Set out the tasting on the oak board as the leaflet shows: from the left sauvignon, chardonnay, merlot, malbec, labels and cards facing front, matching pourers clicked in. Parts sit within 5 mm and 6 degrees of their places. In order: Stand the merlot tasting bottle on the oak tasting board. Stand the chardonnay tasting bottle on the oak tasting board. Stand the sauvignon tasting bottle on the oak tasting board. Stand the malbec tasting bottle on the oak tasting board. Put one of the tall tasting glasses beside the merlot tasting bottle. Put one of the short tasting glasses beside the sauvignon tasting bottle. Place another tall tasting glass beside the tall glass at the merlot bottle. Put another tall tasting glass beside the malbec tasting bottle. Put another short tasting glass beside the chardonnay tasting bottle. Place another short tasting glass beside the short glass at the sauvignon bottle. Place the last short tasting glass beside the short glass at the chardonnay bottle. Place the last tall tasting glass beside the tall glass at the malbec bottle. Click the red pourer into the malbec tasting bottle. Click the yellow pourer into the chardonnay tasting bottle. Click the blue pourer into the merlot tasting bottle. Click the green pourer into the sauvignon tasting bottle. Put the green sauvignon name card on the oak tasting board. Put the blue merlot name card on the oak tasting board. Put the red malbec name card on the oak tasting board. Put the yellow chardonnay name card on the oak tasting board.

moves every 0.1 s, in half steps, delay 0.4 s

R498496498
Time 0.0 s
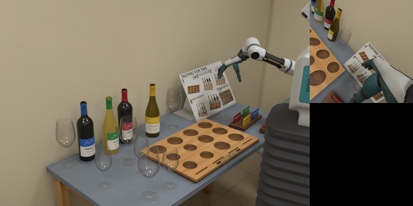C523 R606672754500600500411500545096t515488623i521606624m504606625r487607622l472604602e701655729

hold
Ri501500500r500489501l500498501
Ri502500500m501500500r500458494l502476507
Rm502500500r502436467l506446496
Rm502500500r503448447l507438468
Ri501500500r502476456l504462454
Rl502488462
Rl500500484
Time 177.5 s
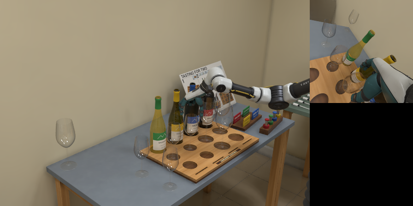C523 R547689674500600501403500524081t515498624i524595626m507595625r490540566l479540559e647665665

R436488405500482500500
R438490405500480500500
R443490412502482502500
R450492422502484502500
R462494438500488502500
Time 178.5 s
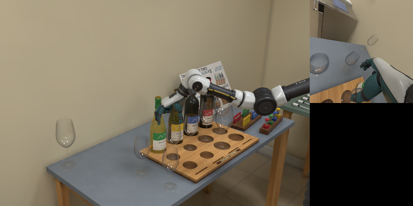C523 R518682633501600500400501496081t515498624i524595626m507595625r490540566l479539560e618652625

hold
hold
B505500500
B514500500
R498498498 B524500500
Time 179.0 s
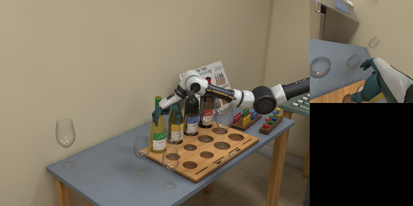C523 R516682631500600500400500494081t515498624i524595626m507595625r490540566l479539560e617651622

B531500500
B537500500
B538500501
B538499501
B532499500
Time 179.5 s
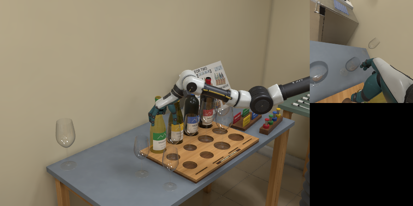C523 R510681629499600500400499494081t515498624i524595626m507595625r490540566l479539560e612650621

B525500500
B517500500
B508500500
hold
hold
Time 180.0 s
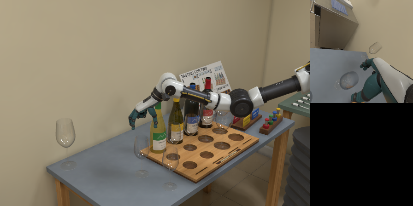C523 R489682624500600500400500494081t515498624i524595626m507595625r490540566l479539560e593651616

hold
hold
hold
hold
hold
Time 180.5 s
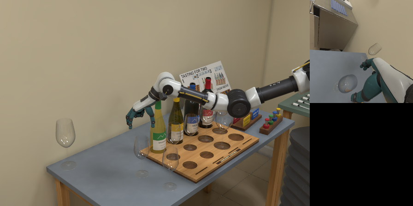C523 R488681623500600500400500494081t515498624i524595626m507595625r490540566l479539560e589651615

hold
hold
hold
R504504498
R504512496
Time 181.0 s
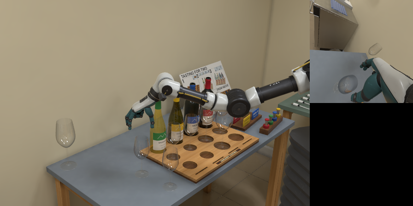C523 R487682623500600500400500494081t515498624i524595626m507595625r490540566l479539560e588650615

R506528497
R506542497
R506554497
R504554496
R504544496
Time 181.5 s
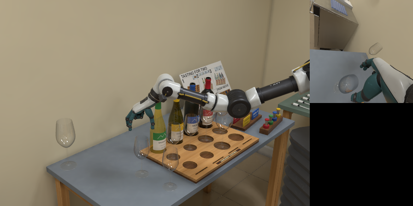C523 R487684623500600500400500494081t515498624i524595626m507595625r490540566l479539560e589651615

R502530498
R502518498
R504510498
R504502498
hold
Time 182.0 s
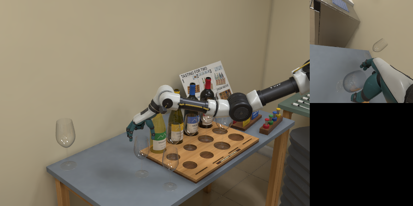C523 R488697622500600500400500494081t515498624i524595626m507595625r490540566l479539560e591655614

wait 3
Rt500505500i500496500m500495500
hold
Rt500505500m500495500
Rt500505500i500497500m500495500
Rt500505500i500497500m500495500
Ri500497500m500495500
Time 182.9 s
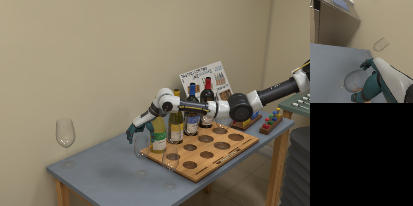C523 R488699622500600500400500494080t515499624i524594626m507594625r490540566l479539560e591655614

Rt500504500i500496500m500495500
Rt500504500m500495500
Rt500504500i500496500m500495500
Rt500504500i500496500m500499500
Rt500499500i500496500
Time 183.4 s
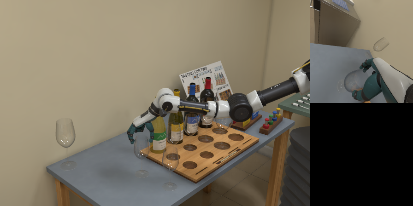C523 R488699622500600500400500494065t515507624i524589626m507585625r490540566l479539560e591655614

Ri500496500
Ri500495500
hold
Rt501507500i499498500m500497500l500500499
Rt501519498i499494499m500492498r500500497l501501498
Rt502530495i499489498m499487497l501500497
Rt502529495i499486498m499486497r500500497l501501497
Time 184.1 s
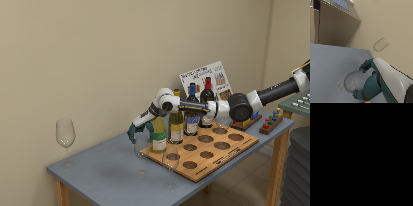C523 R488699622500600500400500494058t515508624i524581626m507582625r490540566l479539560e591655614

Rt502530494i499484497m499484496r500500497
Rm500483496r500500497l501500498
R502494498m500484496r500500497l500500498
R502488498i498485498r500500497l500500498
R504476498
R504464498r500501497l500501498
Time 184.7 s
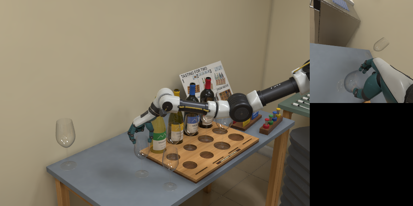C523 R488699622500600500400500494053t515512624i524580625m506581625r490540562l479540556e591655614

R508456499500498500500
R516452500500494500500
R534454506500488500500r500501499l500501498
R555462512500482500500
R577470516500474500500
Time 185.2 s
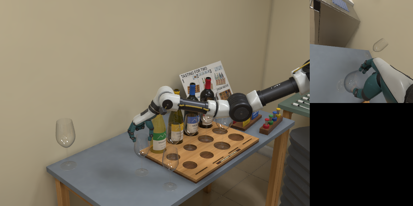C523 R488696622500600500400500494053t515512624i524580625m506580625r490540559l479540553e591655614

R591478518500466500500t501530494r499501499
R599482518500462500500
R601486519500462498500
R601488519498462498500
R599492518498462498500
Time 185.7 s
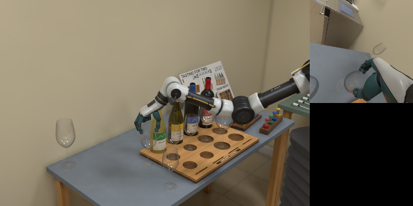C523 R497687624499600500402499482053t515512624i524580625m506580625r490542557l478542551e597663622

R599494518498462498500
R597494518498464498500
R589494515498468498500
R575494512498472500500
R554496506498480500500
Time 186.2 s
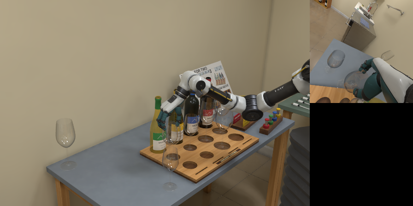C523 R522684629499600501413499452053t514512624i524580625m506580625r490542556l478542551e615669648

R536496504500486498500
R520496500
hold
R500496498498500500500
hold
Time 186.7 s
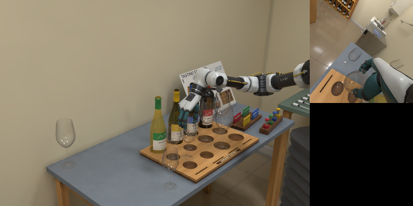C523 R542684633499600500428499431053t514512624i524580625m506580625r490542556l478542551e632651676

hold
hold
hold
hold
R500498498
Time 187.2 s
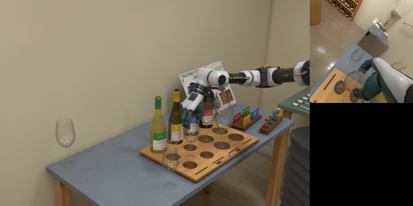C523 R544684633500600500430500429053t514512624i524580625m506580625r490542556l478542551e634645680

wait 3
R502502498
R502508500
R502522502
R502530504
R502534502
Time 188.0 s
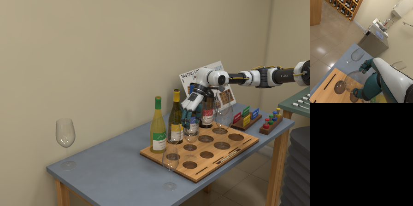C523 R544684633500600500430500429053t514512624i524580625m506580625r490542556l478542551e634646680

R502530498
R502526496
R502522498
R500516498
R500512498
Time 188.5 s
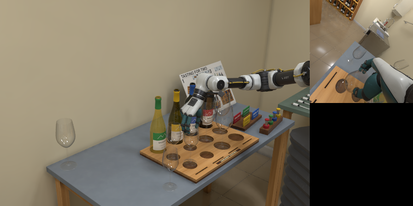C523 R544692634500600500430500429053t514512624i524580625m506580625r490542556l478542551e635649678

hold
hold
hold
hold
hold
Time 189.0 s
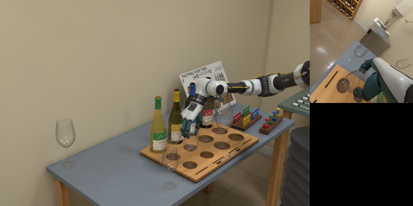C523 R544697634500600500430500429053t514512624i524580625m506580625r490542556l478542551e636655676

Rt501516498i499492499m500492498
Rt500499500i500499500m500499500
Rt500498500i500502500m500502500
Rt500496500i500504500m500504500
Rt500491500i500511500m500511500r500499502l500499501
Rt501487500i500516500m500516500r501497503l501498505
Rt501491500i500511500m500510500r500498506l500499504
Rt500497500i500504500r500499504l501498504
Rt500501500i500499500m500499500r500500503l500499504
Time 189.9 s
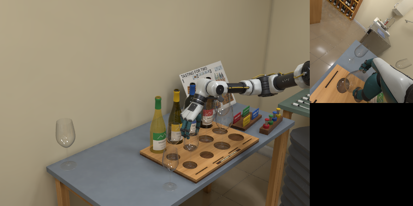C523 R544697634500600500430500429060t514508624i524583625m506584625r490542556l478542551e636655676

Rr500500502l501499504
R500492498r500500502l500501503
R500484498r500500502l500500502
R500466498r500500502l500500501
R500448496r500500502
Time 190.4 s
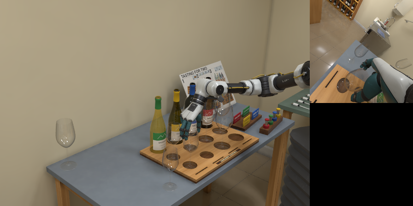C523 R544697634500600500430500429082t515498624i524595625m506595625r490540562l478539557e636655676

R489436493500502500500
R469436485500508500500
R444444474500514500500
R425456464500518500500
R412466457502522500500
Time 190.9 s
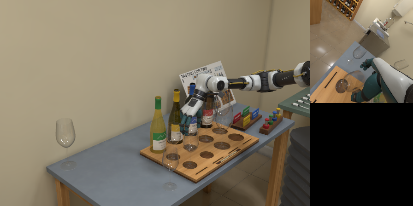C523 R544690634500600500430500429081t515499624i524595625m506595625r490540565l478539560e635650678

R404474454502524500500
R403480452502524500500
R404484454502524500500
R404488454502526500500
R404490454502526500500
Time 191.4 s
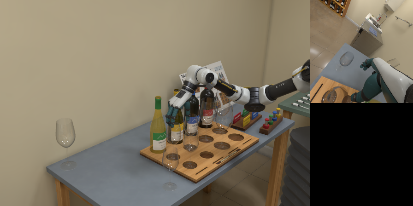C523 R527678627500600499420499440081t515499624i524595625m506595625r490540566l478539560e618665657

R410494456502524502500
R422496462504520502500
R441498472504516502500
R462498482502512502500
R479498492
